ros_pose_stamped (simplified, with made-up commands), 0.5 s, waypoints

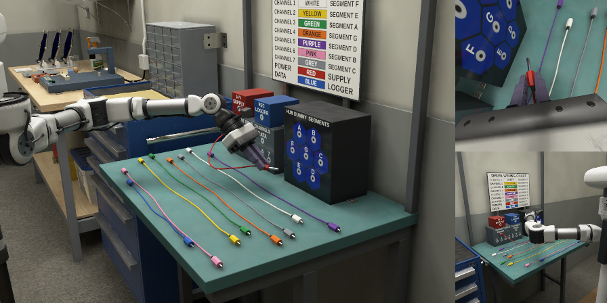R 876 107 80, 53 -47 -71, -68 -74 -1, 15. Base. Camera 569 -1188 563, 15 94 -32, 98 -17 -4
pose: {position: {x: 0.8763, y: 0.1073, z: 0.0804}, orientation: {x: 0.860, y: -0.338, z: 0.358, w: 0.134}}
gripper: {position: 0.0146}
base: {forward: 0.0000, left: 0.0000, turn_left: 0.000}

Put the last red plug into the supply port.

pose: {position: {x: 0.8267, y: 0.1931, z: 0.1340}, orientation: {x: 0.908, y: -0.170, z: 0.377, w: 0.070}}
gripper: {position: 0.0000}
base: {forward: 0.0000, left: -0.0001, turn_left: 0.000}
